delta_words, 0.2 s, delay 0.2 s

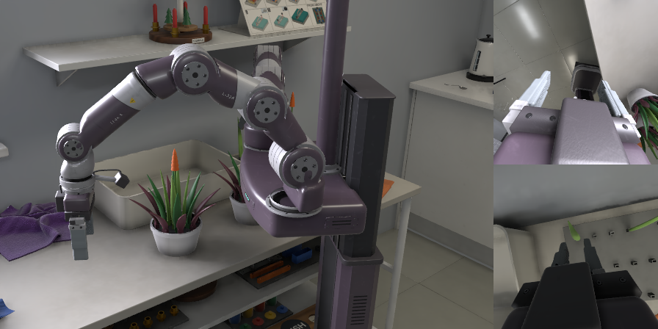R 13 751 2199, -31 87 38, 78 1 62, 32. L -330 638 1080, 0 100 0, -13 0 99, 94. Base. Camera 922, 1 39 92, 100 -2 0

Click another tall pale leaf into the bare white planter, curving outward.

R left 20 down 28 away 24 tipaway 0 L right 0 B500500500
